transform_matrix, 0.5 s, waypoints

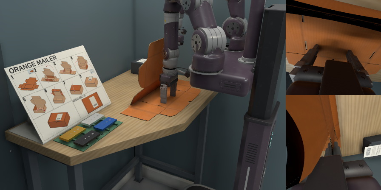R 359 -152 161, 4 5 -100, 100 1 4, 7. L 281 35 15, 1 0 -100, 0 -100 0, 94. Base. Camera -283 1249 582, 47 -80 -39, -86 -51 1
right matrix: -0.008 0.999 0.037 0.359 0.999 0.006 0.051 -0.152 0.050 0.037 -0.998 0.161; gripper: 0.007
left matrix: 1.000 -0.003 0.008 0.281 -0.003 -1.000 0.000 0.035 0.008 0.000 -1.000 0.015; gripper: 0.094
base: 0.000 0.000 0.000

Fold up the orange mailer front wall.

right matrix: -0.009 1.000 0.003 0.360 0.999 0.009 0.048 -0.153 0.048 0.004 -0.999 0.152; gripper: 0.001
left matrix: 1.000 0.001 0.005 0.281 0.001 -1.000 -0.003 0.036 0.005 0.003 -1.000 0.005
